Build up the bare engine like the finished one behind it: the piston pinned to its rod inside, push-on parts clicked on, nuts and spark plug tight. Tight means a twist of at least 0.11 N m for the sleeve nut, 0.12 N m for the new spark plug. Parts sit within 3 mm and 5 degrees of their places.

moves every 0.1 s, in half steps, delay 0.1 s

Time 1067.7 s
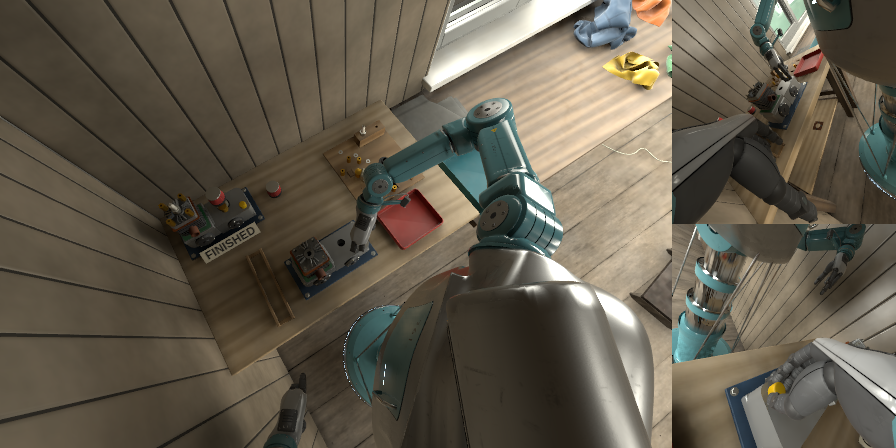C570 R509726319502600499454500411012t517532624i524559625m506560625e578649362 L470706216500600500497500400064t515507624i515400625m507456575e513693153

hold
hold
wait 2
R499502502
R499504502
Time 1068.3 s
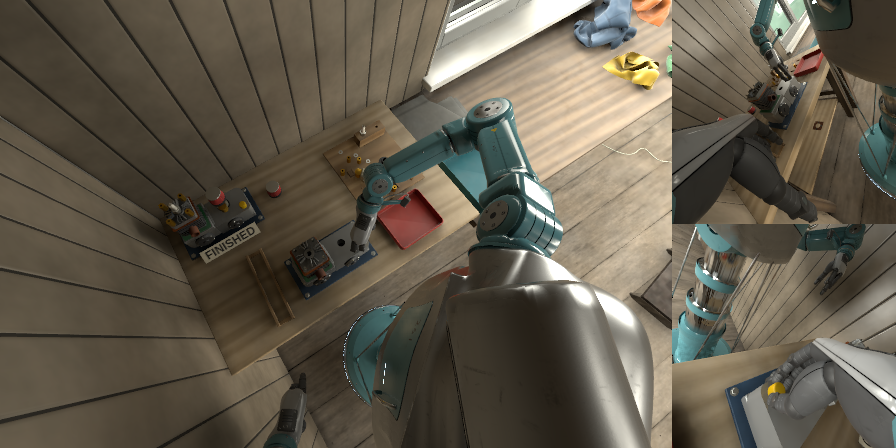C570 R509726319502600499454500411012t516532624i524559625m506560625e578649362 L470706216500600500497500400064t515507624i515400625m507456575e513693153

R499508502
R499510502
R499512502
R498516503
R498518503
R499520504501500498500
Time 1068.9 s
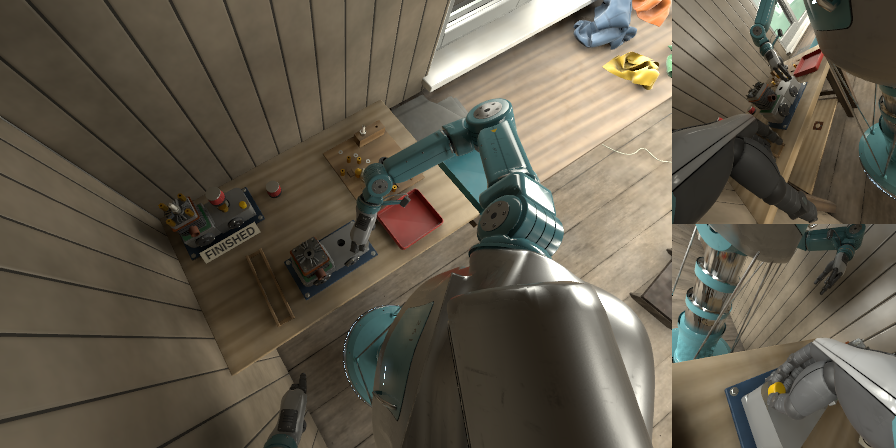C570 R509726319502600498455500411012t517532624i524558625m506559624e577649362 L471706216500600500497500400064t515507624i515400625m507456575e513693153

R498522503
hold
R496522505
hold
hold
